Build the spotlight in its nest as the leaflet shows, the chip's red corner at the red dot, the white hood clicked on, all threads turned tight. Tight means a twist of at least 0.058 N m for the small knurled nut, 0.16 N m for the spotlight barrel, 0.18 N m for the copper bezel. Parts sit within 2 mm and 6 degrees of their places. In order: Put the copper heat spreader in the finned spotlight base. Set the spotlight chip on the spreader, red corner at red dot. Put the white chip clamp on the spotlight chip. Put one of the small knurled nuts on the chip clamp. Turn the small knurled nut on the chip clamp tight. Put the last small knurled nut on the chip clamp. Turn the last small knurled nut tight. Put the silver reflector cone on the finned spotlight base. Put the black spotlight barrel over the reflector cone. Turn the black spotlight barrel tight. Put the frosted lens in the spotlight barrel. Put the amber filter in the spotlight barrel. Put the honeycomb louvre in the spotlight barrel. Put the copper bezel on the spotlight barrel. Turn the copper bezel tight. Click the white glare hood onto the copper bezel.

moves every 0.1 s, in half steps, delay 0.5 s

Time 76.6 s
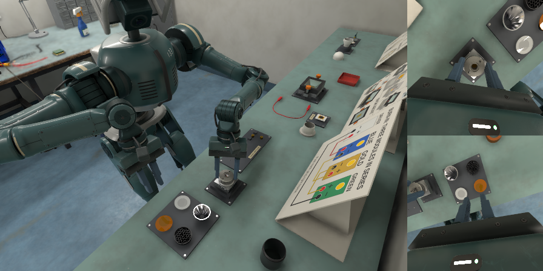C541 R464630347525594476428501430024e381581331 L513651370497595469401500511046e545613456

L500506500
hold
L500500500
hold
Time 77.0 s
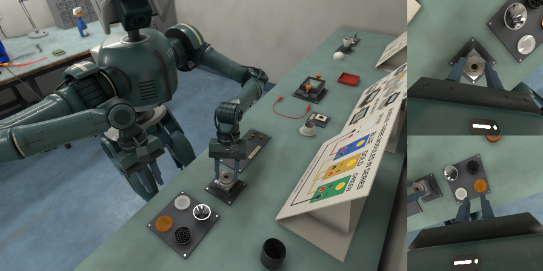C541 R464630347525594476428501430024e381581331 L513653370497595469401500511046e545614456

hold
hold
hold
hold
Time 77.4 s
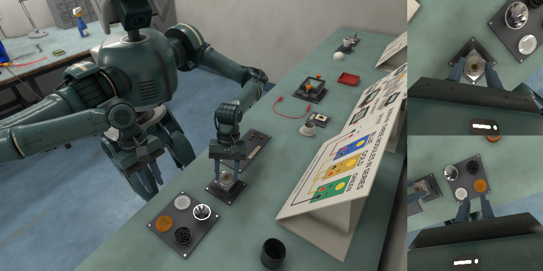C541 R464630347525594476428501430024e381581331 L513654370497595468401500511046e545614457

hold
L500500500500500500510
L500500500500500500509
hold
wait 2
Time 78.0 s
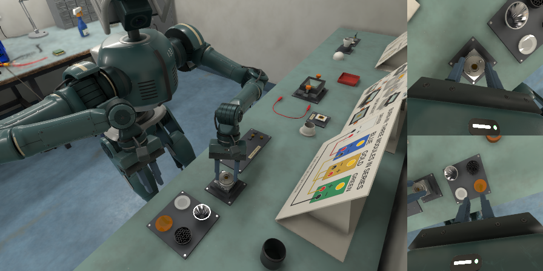C541 R464630347525594476428501430024e381581331 L513654370497595469401500511046e545614456

hold
L502488502
L505474509500500500464
L516472532502502500500
L529480560504504499500
L538490581508506499500
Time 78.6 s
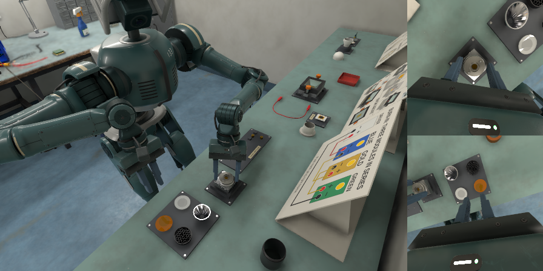C541 R464630347525594476428501430024e381581331 L513654370497595469401500511055e545614456

L545496592510508499500
L547502596512510497500
L546506598514512498500
L547508596514512498500
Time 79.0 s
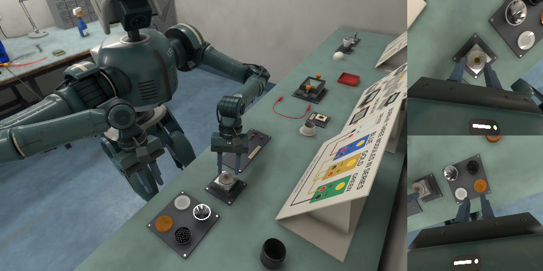C541 R464630347525594476428501430024e381581331 L516649376496595470401500512037e547612459

L549510597514512498500
L549514597514510498500
L547516596515510496500
L545520596515512496500
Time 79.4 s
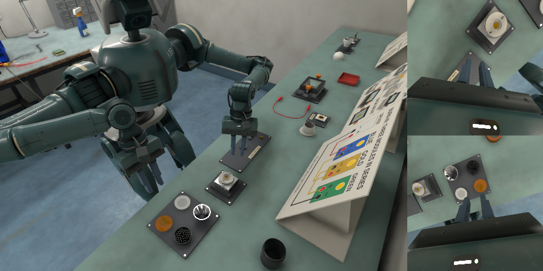C541 R464630347525594476429501430024e381581331 L526649396496597477402501518019e553611476

L545522594515512496500
L540524584512510497500
L534526567510508497500
L523526545508508497500
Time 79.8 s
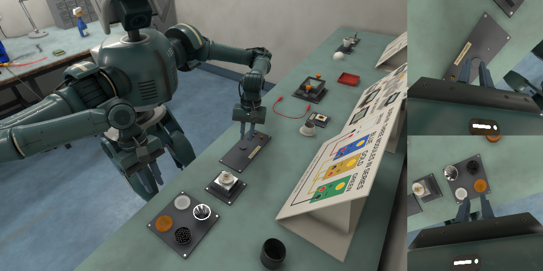C541 R464630347525594476429501430024e381581331 L536651417497599487404500526019e556609495

L513522524506506497500
L505514511504502499500
hold
hold
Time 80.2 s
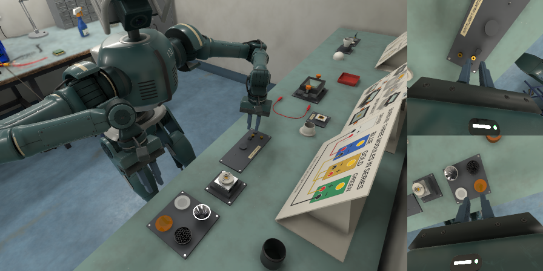C541 R464630347525594476429501430024e381581331 L546656436499600496406500534019e554608512

hold
hold
hold
hold
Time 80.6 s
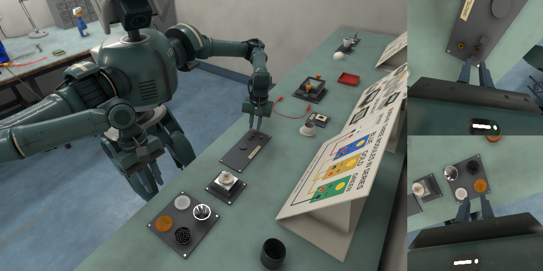C541 R464630347525594476428501430024e381581331 L548660441500600500407500538019e552608517

L494504481
L488508464
L490512467
L493514475
L496516487
L499514496
L500508500
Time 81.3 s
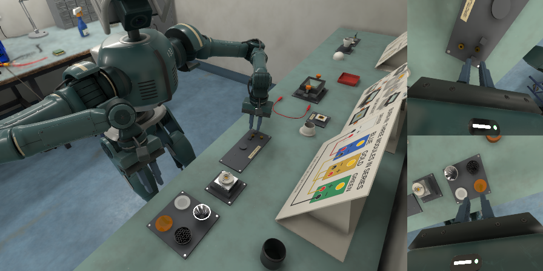C541 R464630347525594476429501430024e381581331 L548660440500600500407500537019e553608515

hold
hold
L500500500500500500488
hold
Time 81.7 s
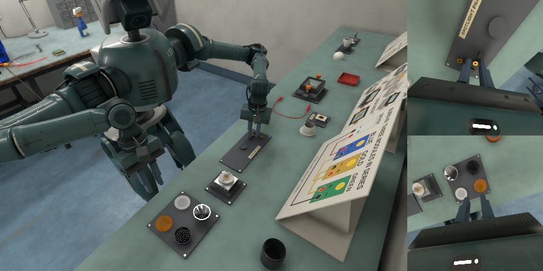C541 R464630347525594476428501430024e381581331 L546663434500600501407500537019e554611509

hold
hold
hold
hold
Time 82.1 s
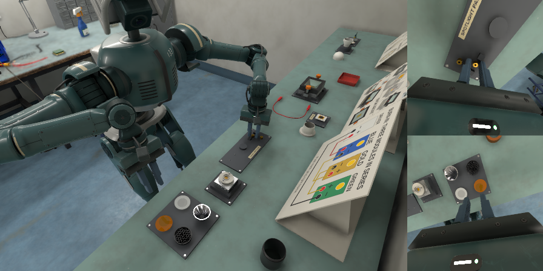C541 R464630347525594476429501430024e381581331 L546664434500600500407500537019e554611509

L498482500
L497462496500498500500
L489450478500490500500
L477450459500482500500
L467458443500474500500
L462468435500468500500
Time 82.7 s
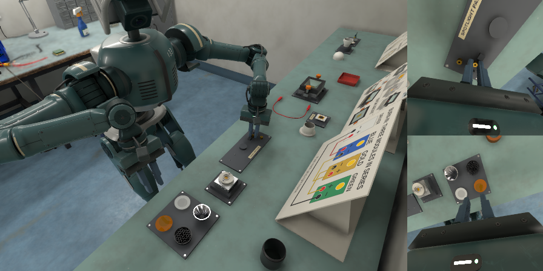C541 R464630347525594476428501430024e381581331 L546664434500600501407500537010e554611509

L460476431500466500500
L458480430500466500500e498490417
L458482428498466500500e497472423
L458486428498466500500e491474422
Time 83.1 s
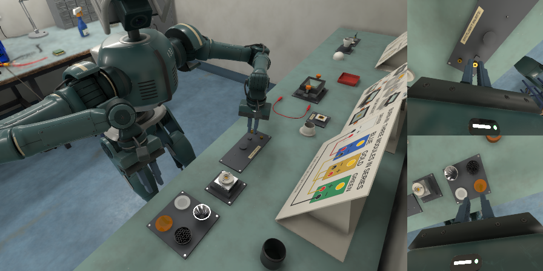C541 R464630347525594476428501430024e381581331 L542654428500600500404500528010e555609503

L458490428500466500500e484486419
L458492428500466500500
L458492430500466500500
L458494430498464500500
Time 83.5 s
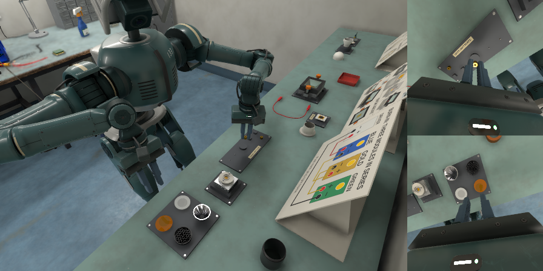C541 R464630347525594476428501430024e381581331 L533648412500600501400500503010e556608485

L456496428498464500500
L459500426498466500500
L460504431500466500500
L461506437500468500500
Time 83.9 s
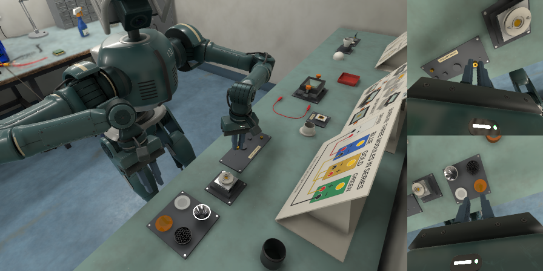C541 R464630347525594476428501430024e381581331 L524646397500600501403500476010e553604468

L472510452498472500500
L484512470498478500500
L494510487498488500500
hold
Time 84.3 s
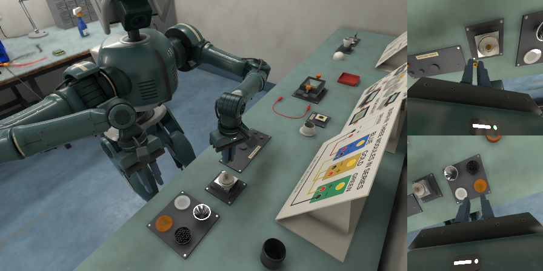C541 R464630347525594476428501430024e381581331 L514645381500600501413500451010e545603451

hold
hold
hold
hold
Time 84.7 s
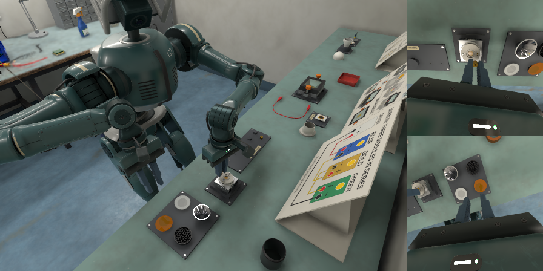C541 R464630347525594476428501430024e381581331 L509648372499600500424500435010e537603442

hold
L507502491
L512506483
L510510485
L503510492
L500506496
hold
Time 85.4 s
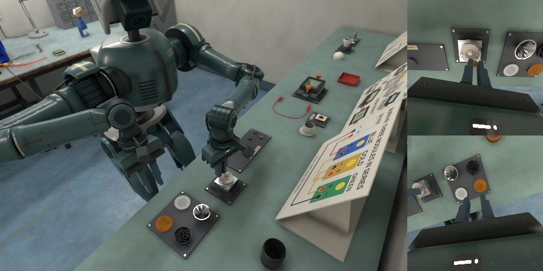C541 R464630347525594476428501430024e381581331 L509648372500600500424500435010e537603441

hold
hold
hold
L500502502
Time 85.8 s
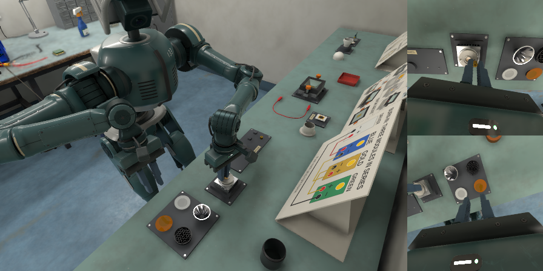C541 R464630347525594476428501430024e381581331 L511650369500600500424500435010e536604440

L502504502
L502504500
L500504500
hold
L500504500
L500504500
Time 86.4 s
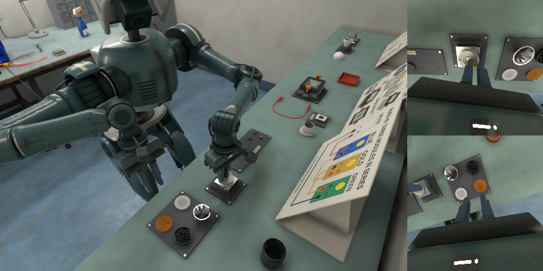C541 R464630347525594476428501430024e381581331 L511650369500600500424500435010e536604440

L500504500
L500504500
L500504500
L500504500
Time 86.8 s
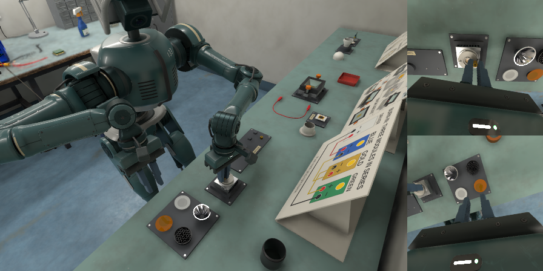C541 R464630347525594476428501430024e381581331 L511651369500600500424500435010e536604440

hold
L500500500
hold
hold
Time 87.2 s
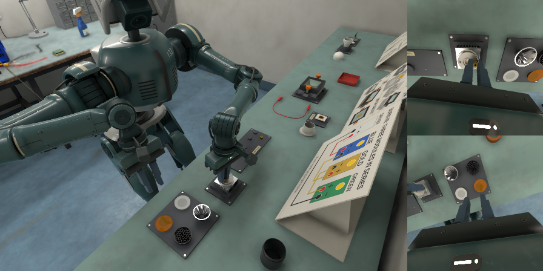C541 R464630347525594476428501430024e381581331 L511652369500600500424500435010e536605440

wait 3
L498500500500544500500
L498502500500588500500
L500502500500604500500
L500502500500604500500
L500502500500604500500
L500502500500606500500
L500502500500606500500
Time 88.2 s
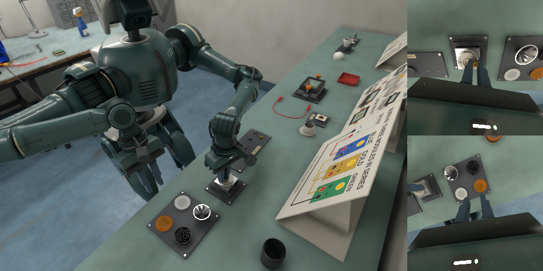C541 R464630347525594476428501430024e381581331 L511652369500600500416500446010e536604440

L500502500500604500500
L500502500500604500500
L500502500500606500500
L500502500500606500500
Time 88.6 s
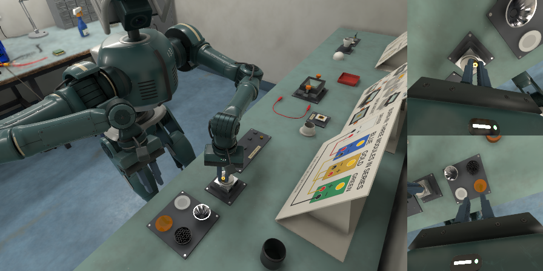C541 R464630347525594476428501430024e381581331 L511652369500600500402500521010e536602440

L500502500498606500500
L500502500500604500500
L500502500500604500500
L500502500500606500500
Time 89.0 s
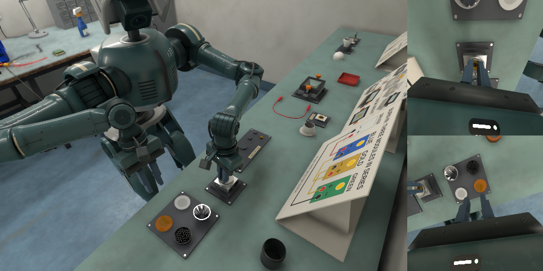C541 R464630347525594476428501430024e381581331 L511652369500600500447500585010e537600440

L500502500500606500500
L500502500500604500500e500504500
L500502500500598500500
L500502500500562502500
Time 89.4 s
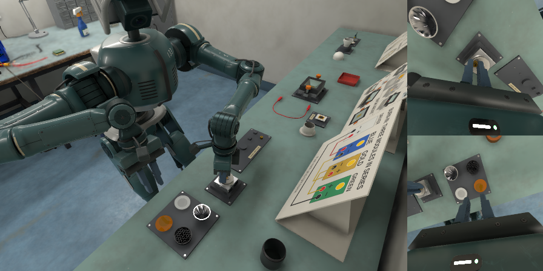C541 R464630347525594476428501430024e381581331 L511652369500600499524501597010e537599440

hold
L498502500500502500500
hold
L498502500500492500510
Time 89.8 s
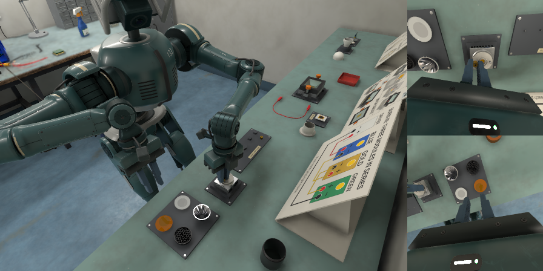C541 R464630347525594476428501430024e381581331 L511652369500600499587500550010e537598441

L500502500500454500505
L500500498500412500500
L500498498500394500500
L500500500500390502500
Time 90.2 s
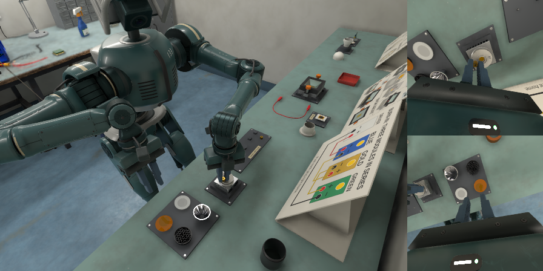C541 R464630347525594476428501430024e381581331 L511652369500600499597501525010e537598441

L500500500500390502500
L500500500500392500500
L500500500500392500500
L500500500500390500500
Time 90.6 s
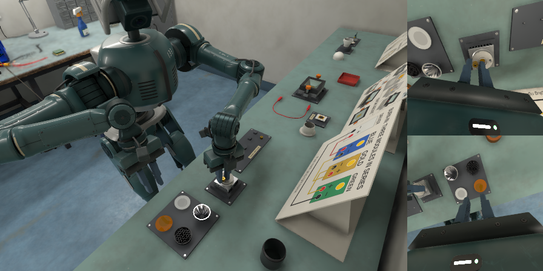C541 R464630347525594476428501430024e381581331 L511652369500600499583501555015e537599441

L502500500502390500500
L500500500502392500500e496514500
L500500500500392500500
L500500500500392500500
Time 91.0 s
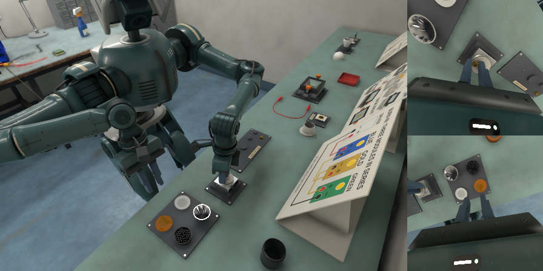C541 R464630347525594476428501430024e381581331 L511652369500600499515501599015e537599441

L500500500500390500500
L500500500500390500500
L500500500500392500500
L500500500500392500500
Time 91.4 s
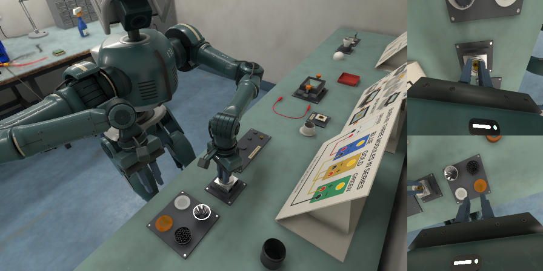C541 R464630347525594476428501430024e381581331 L511652369500600500437500578015e537601440

L500500500500390500500
L500500500502390500500
L500500500502392500500
L500502500500392500500
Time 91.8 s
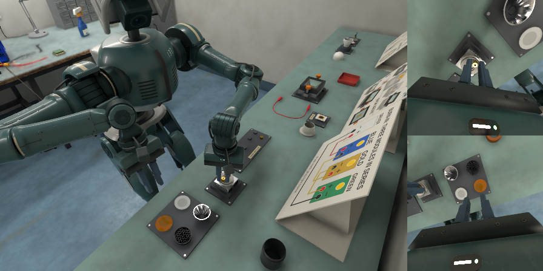C541 R464630347525594476429501430024e381581331 L511652369500600500400500506015e536603440

L500500500500392500500
L500500500500390500500e496518500
L498500500500390500500
L498500500500406500492
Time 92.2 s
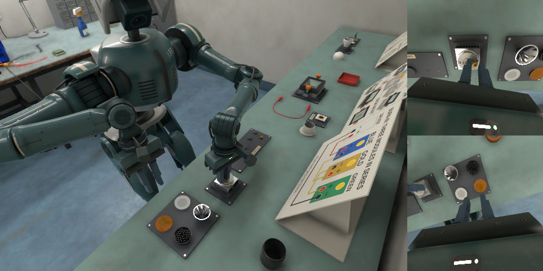C541 R464630347525594476428501430024e381581331 L511652369499600500428500431015e536604440

L500500500502484500500
L500500500500566500500
L502500500500602500500
L502500500500610500500
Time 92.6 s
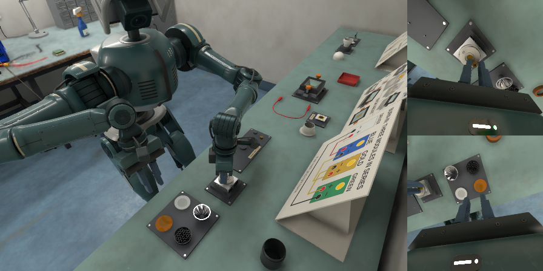C541 R464630347525594476428501430024e381581331 L511652369499600500502500400015e535607440

L500502500500610500496
L500502500500610500504
L500502500498610500500
L500502500498608500500
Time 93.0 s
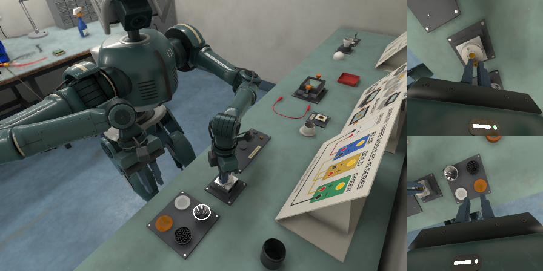C541 R464630347525594476428501430024e381581331 L510652369499600500517500401011e535608440

L500502500500608500500
L500502500500610500500
L500502500500610500500
L498502500500610500500
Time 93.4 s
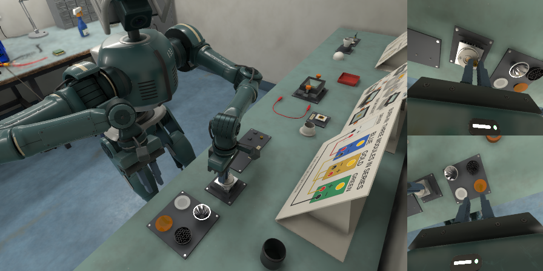C541 R464630347525594476428501430024e381581331 L511652369499600500438500421010e536605440

L498502500498610500500
L500502500498610500500
L500502500500610500500
L500502500500608500500
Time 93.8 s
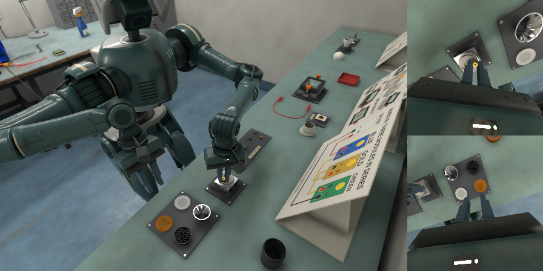C541 R464630347525594476428501430024e381581331 L511652369500600500400500492010e536602440

L498502500500608500500
L498502500500610500500e498502498
L498502500500610500500
L498502500500610500500
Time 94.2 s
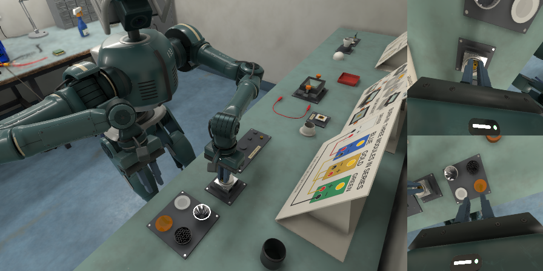C541 R464630347525594476428501430024e381581331 L511652369500600499427501569010e537600441

L498502500500610500500
L500502500500610500500
L500502502500610500500
L500502502500600500500
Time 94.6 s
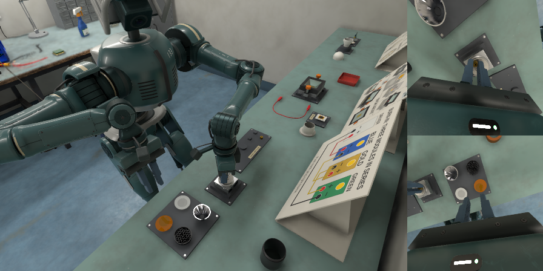C541 R464630347525594476428501430024e381581331 L511652369500600499502501600010e537600441

L500502502500562500500
L500502502502522500500
hold
L500502500500500500500
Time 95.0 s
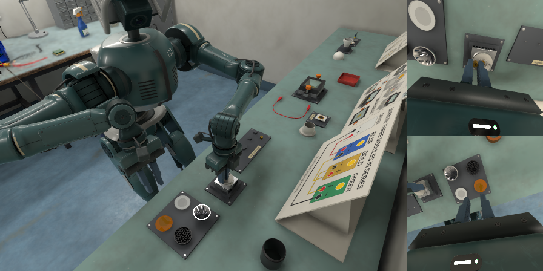C541 R464630347525594476428501430024e381581331 L511652369500600499575501566010e537598441

hold
L500502500500492500510
L500502500500452500505
L500502500500410500500
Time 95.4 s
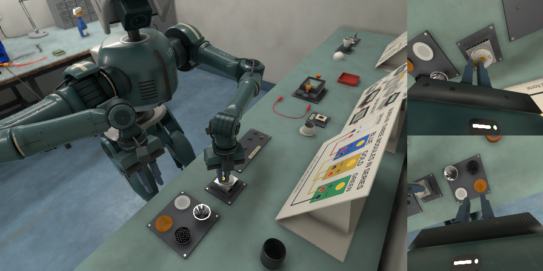C541 R464630347525594476428501430024e381581331 L511652369499600499597501523010e537598441

L500498500500394500500
L500498500502390500500
L500500500500390500500
L500500500500390500500e500512502
L500500500500390502500
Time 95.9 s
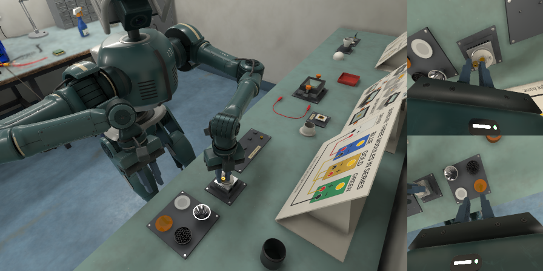C541 R464630347525594476428501430024e381581331 L511653369500600499593501537015e537598441

L500500500500392500500
L502500500500392500500
L500500500500390500500
L500500500500390500500
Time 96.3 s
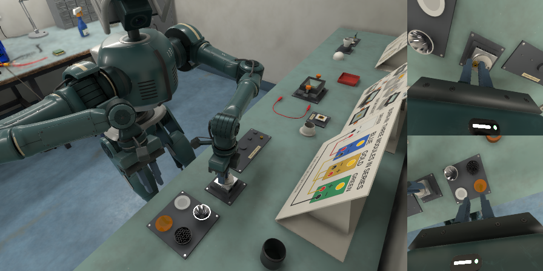C541 R464630347525594476428501430024e381581331 L511652369500600499536501593015e537599440

L500500500500390500500
L500500500500390500500
L500500500502392500500
L500500500502392500500
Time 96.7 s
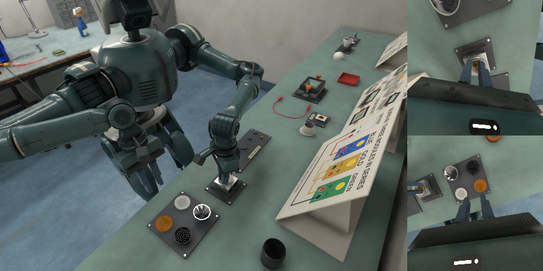C541 R464630347525594476428501430024e381581331 L511652369500600499456501590015e537601441

L500500500500390500500e498512500
L498500500500390500500
L500500500500390500500
L500500500500390500500
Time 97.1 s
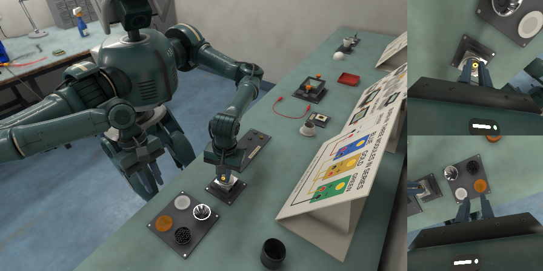C541 R464630347525594476428501430024e381581331 L511652369500600499404500527015e537602440

L500500500500390500500
L500500498500392500500
L500500498502392500500e494516499
L500500500502390500500
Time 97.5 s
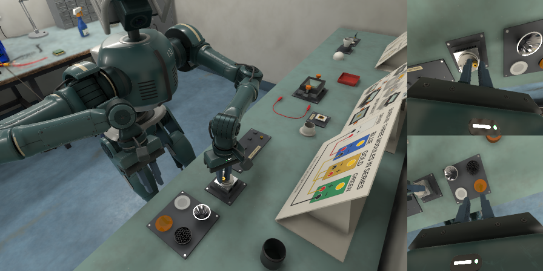C541 R464630347525594476429501430024e381581331 L511652369499600500415500448015e536604440

L500500500500406500492
L500500500500482500500
L500500502500564500500
L500500500500602498500
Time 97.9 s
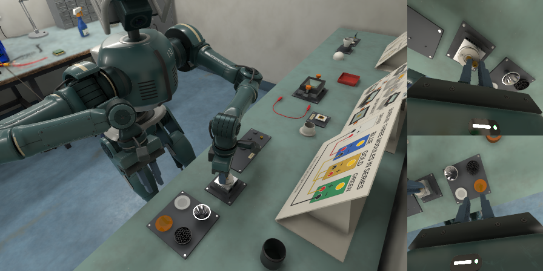C541 R464630347525594476428501430024e381581331 L511652369499600499481499402015e536606440

L500500500500610498500
L500500500500610500497
L502502500500610500497
L500502500500610500497
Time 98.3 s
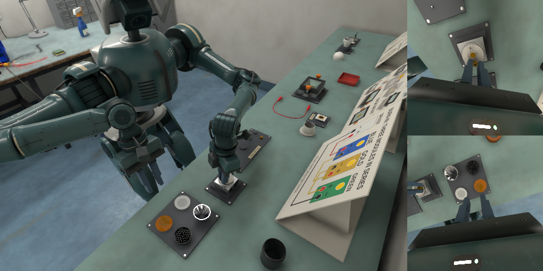C541 R464630347525594476428501430024e381581331 L511652369499600499534500406011e535608440

L500502500500610500497
L500502500500610500497
L500502500500610500497
L500502498500610500497
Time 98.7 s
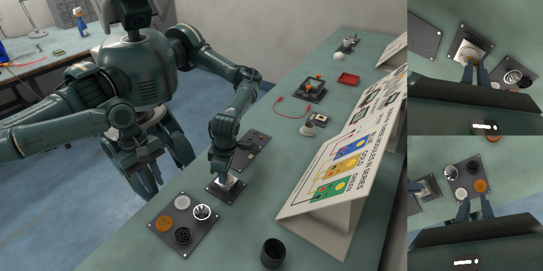C541 R464630347525594476428501430024e381581331 L511652369500600500457500410010e536605440

L500502498500608500497
L500502500500608500497
L500502500500610502497e502502502
L498502500500610502497
